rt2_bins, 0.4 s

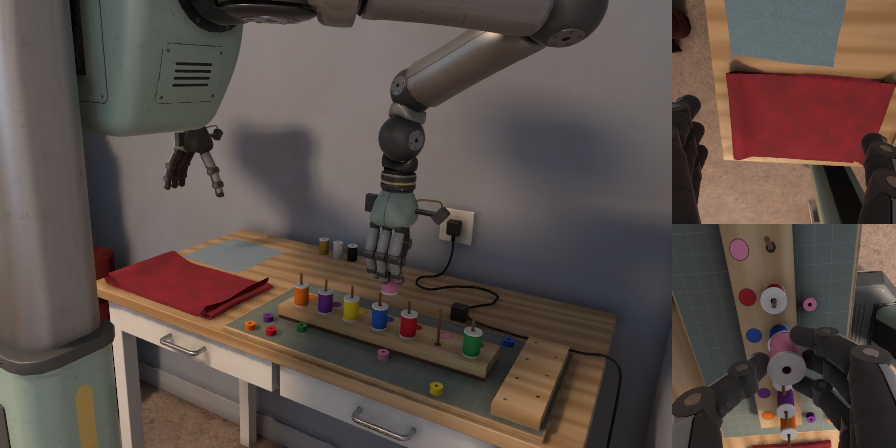R 394 -249 156, -3 0 -100, -100 -2 3, 24, tips 0 -20 145, 23 14 146, 0 22 147, -23 12 146. L 480 319 213, 0 0 -100, 0 -100 0, 126, tips 0 76 145, 23 -74 147, 0 -74 147, -23 -74 147. Base. Camera -423 -632 501, 82 50 -28, 53 -85 3

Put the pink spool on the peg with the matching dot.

0 120 65 126 129 129 128 236 128 128 128 128 128 128 128 128 128 128 128 128 128 127 128 128 128 128 0 128 128 128 128 128 128 128 128 128 128 128 128 128 128 128
